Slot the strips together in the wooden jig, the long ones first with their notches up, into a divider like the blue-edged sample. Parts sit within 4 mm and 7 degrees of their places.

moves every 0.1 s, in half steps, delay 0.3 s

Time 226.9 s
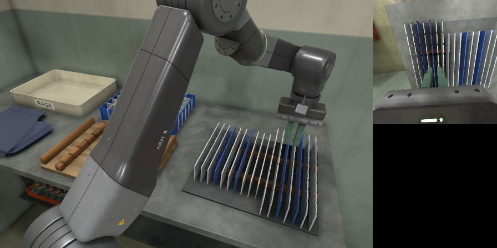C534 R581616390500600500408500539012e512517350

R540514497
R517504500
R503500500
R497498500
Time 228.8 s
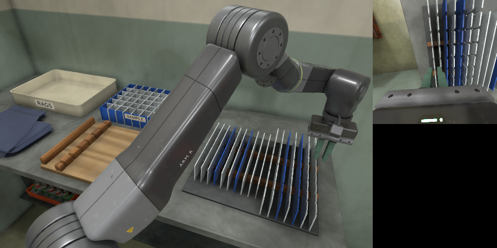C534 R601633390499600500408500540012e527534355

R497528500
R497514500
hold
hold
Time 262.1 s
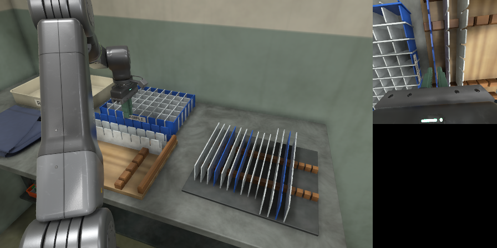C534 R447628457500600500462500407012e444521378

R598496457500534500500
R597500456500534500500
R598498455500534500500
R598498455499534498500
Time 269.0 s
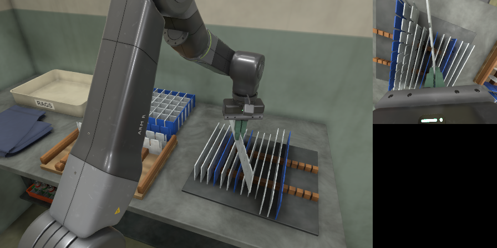C534 R536621407501600500400501493002e486506353

R393498520500464500500
R395498520501464502500
R395498520501462502500
R394498521501462502500
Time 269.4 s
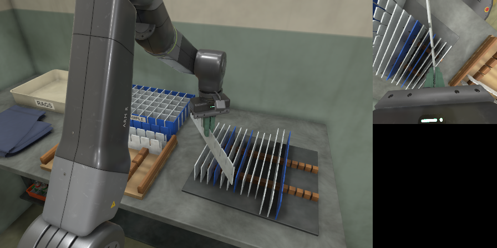C534 R513621412501600500406501465002e474503353

R393500520500464500500
R394500519500464500500
R394498519501462502500
R395498520500462503500
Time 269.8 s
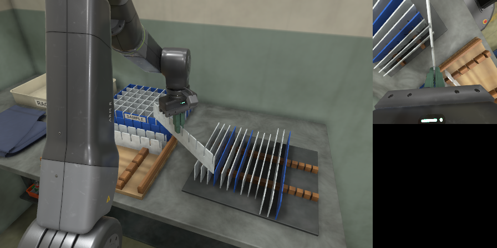C534 R489621417501600500420501440002e464501353

R395498520498464501500
R395498520500464500500
R393498520501464502500
R393500520501468502500
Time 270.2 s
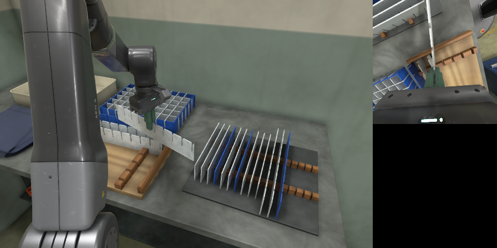C534 R466621422501600499441500419002e454502354

R397502519501474502500
R410522517501484502500
R430542512
R462546506500498500500
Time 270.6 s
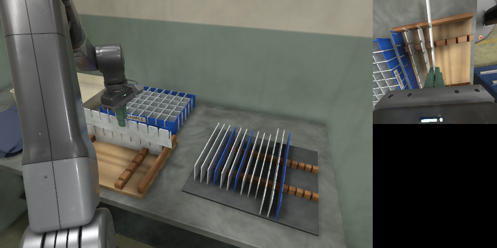C534 R442622427501600500462500407002e443504355

R488538501
R502520499
R503504498
hold
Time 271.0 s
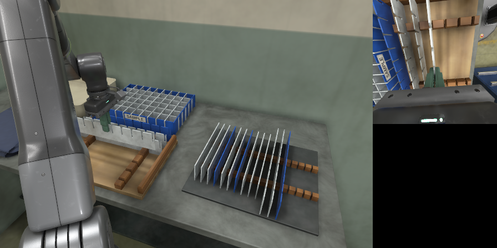C534 R432631429501600500465500406002e437509362

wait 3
R503498498
R505498496
hold
hold
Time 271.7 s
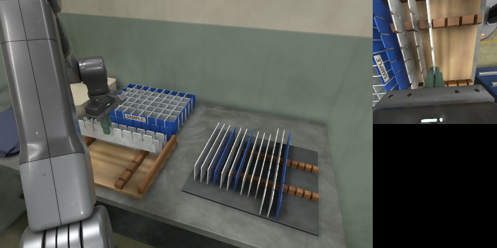C534 R432632429501600500465500406002e437509362

R502514496
R504528495
R502534496
R500532497501500502500
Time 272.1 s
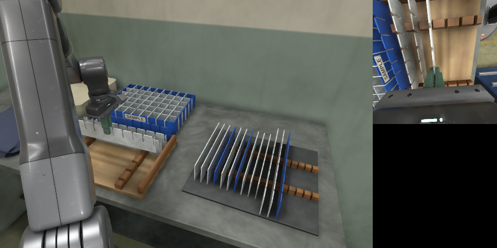C534 R433633429501600500465500406002e437509363

R500530497
R502526499
R502520499
R502514496
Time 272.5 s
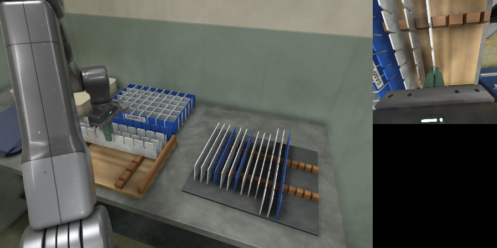C534 R433641429500600500465500406002e436513367

R502506496
hold
hold
R502498499
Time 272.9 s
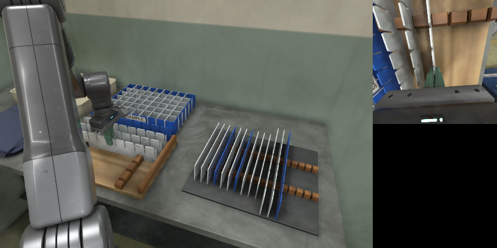C534 R433644429500600501465501406002e435514369

hold
hold
hold
R500498497502500499510
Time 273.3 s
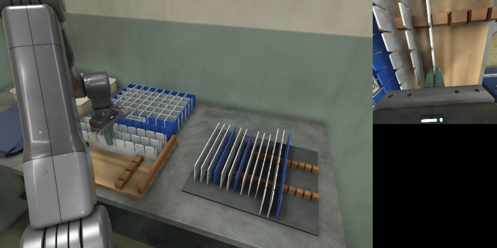C534 R433644429500600500465500406002e435514369

hold
R500498497500500500500
hold
hold
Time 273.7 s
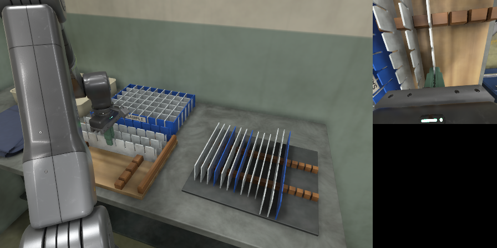C534 R433644429500600501465501406012e435514369

R502488496
R502472496
R505444496498502501500
R509420496498504501500
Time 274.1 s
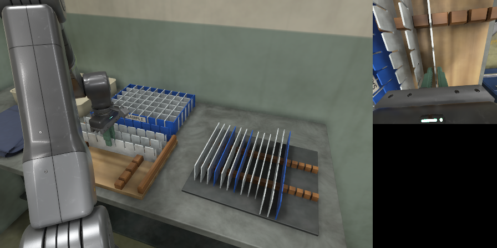C534 R433643429500600500465500406012e435514368

R531414492500510500500
R558426487500518500500
R581454482500526500500
R596482479500532500500
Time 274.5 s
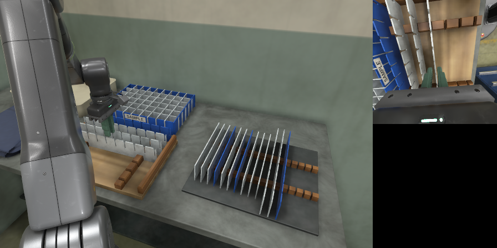C534 R436628428500600500462500408012e440507359

R603496478500534500500
R603500478500534500500
R603500478502534499500
R603500478500534497500
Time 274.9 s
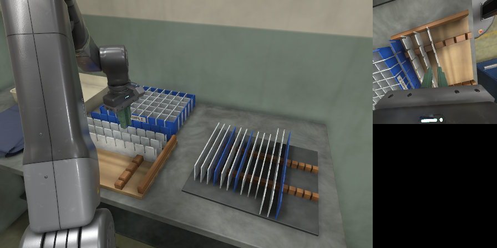C534 R456622424499600500442500419012e450502354

R602500477499534498500
R602500477500534500500
R602500477500534500500
R603500478500534500500
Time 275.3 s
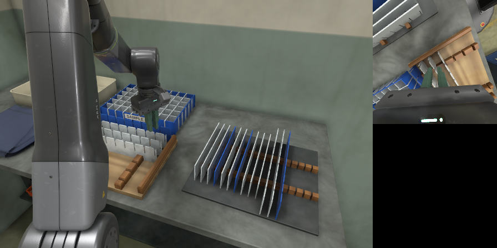C534 R479622420500600500422500437012e459501353

R603500478499534498500
R601498478500534497500
R601498478502534499500
R602500477500534500500
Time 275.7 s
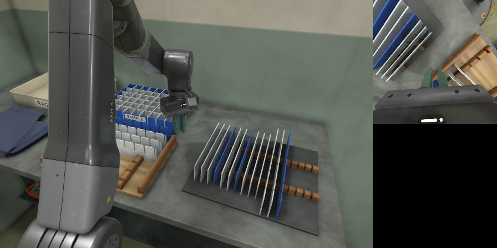C534 R502622415499600500409499459012e470502353

R602500479499534498500
R602500479500534497500
R601500478502534499500
R601500478500534500500
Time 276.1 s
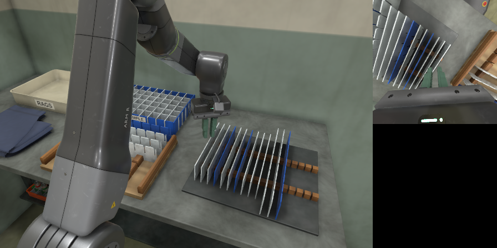C534 R525623410499600500401499485012e481505354

R601498478499534498500
R601500478499534498500
R601500478500534500500
R602500479502534499500
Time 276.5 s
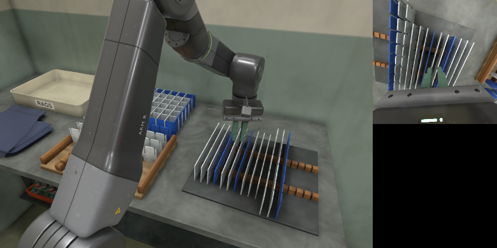C534 R547623406500600500401500511012e493509355

R599498479500528497500
R592498479499518498500
R571500485500510500500
R547500490
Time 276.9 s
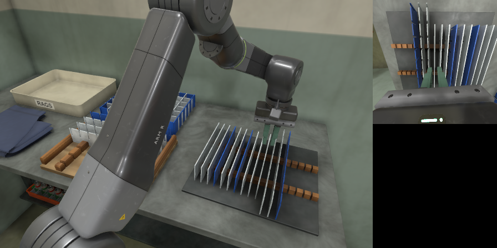C534 R570623401500600501406500535012e505516355

R522498493
hold
hold
hold
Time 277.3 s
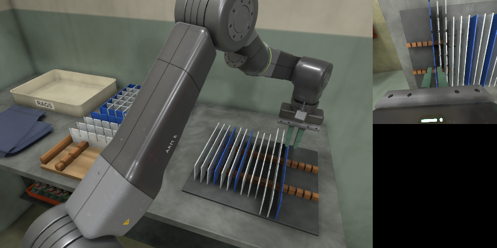C534 R582623399499600500408499539012e513521355

hold
hold
R494496502
hold
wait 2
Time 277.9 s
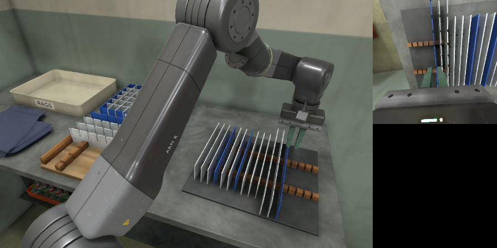C534 R582623399500600500408500539012e512521355

R497516500500502500500
R497534500
R497558500
R496574498
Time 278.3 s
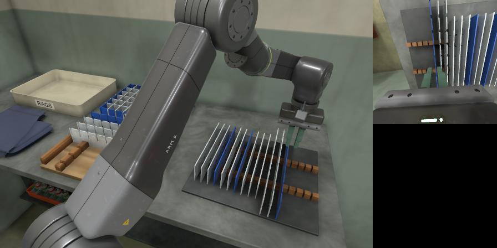C534 R582624399500600500408500540012e513521356

R496570498
R496554498
R496540498
R497530500
